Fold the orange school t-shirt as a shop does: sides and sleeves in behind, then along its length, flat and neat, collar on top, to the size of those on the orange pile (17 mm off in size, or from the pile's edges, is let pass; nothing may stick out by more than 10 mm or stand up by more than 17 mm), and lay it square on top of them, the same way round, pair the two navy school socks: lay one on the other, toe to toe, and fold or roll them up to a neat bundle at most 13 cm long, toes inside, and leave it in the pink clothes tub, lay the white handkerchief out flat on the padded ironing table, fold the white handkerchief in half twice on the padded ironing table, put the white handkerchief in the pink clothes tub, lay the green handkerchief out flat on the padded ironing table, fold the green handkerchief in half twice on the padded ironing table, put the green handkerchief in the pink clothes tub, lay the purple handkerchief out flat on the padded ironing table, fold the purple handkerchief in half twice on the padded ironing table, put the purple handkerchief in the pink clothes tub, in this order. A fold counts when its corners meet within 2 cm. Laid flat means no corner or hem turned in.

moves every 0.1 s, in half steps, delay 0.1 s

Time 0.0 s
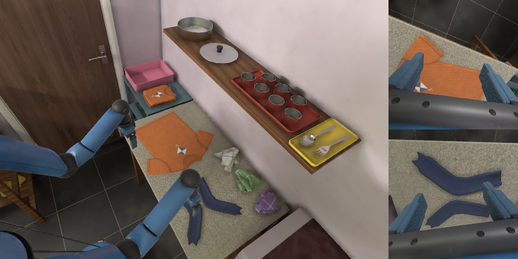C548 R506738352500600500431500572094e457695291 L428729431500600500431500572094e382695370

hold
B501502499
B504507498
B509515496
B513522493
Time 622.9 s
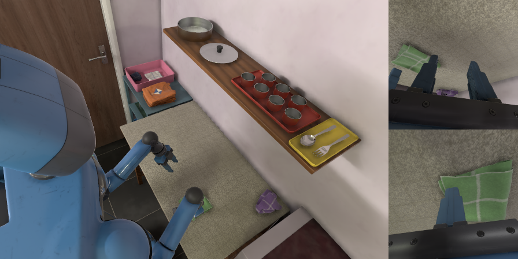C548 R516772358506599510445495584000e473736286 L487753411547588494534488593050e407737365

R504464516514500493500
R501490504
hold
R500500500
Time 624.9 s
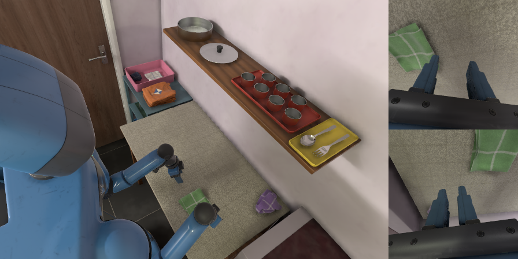C548 R536745343528591531430497571019e471736280 L497761398529596499487505599047e413736369

R530478481499492489504 L525524467495470513500
R530478481499490489500 L525524467493470513500
R530478481499490489504 L523522467493470513500
R530476479499492489500 L523522467495468513500
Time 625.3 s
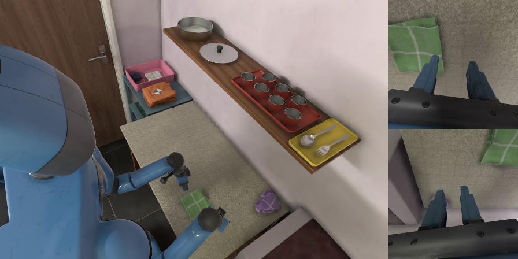C548 R543740338533589533425503566026e473736281 L503766390519598501463506593047e419736370

R528478480500492492500 L522520469495472511500
R517488490 L515512481496484507500
R505496497499498498500
R500498500499500498500
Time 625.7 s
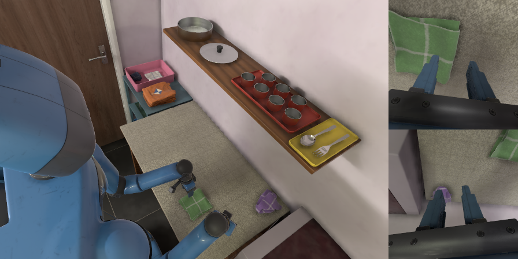C548 R549736335536587535422508562030e476736282 L508770384511599501446505584047e426735370

hold
R498500500
hold
L500510498500500502496
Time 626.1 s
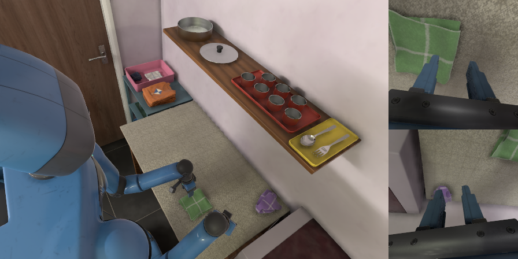C548 R549736335537587534422509561030e476736282 L508770384511599500446506584047e426735370

L503526497497500505500
L503538497496500509493
L503540497495500511500
L503534497496500507500
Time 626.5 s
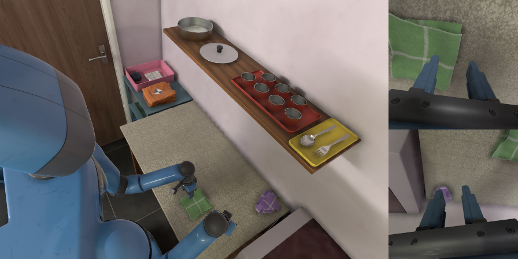C548 R549736335537587534422509562030e476736282 L508776383506600498445505584047e428735370

L500522498497500503500
L499514498
L500514500
L500510500500500500495
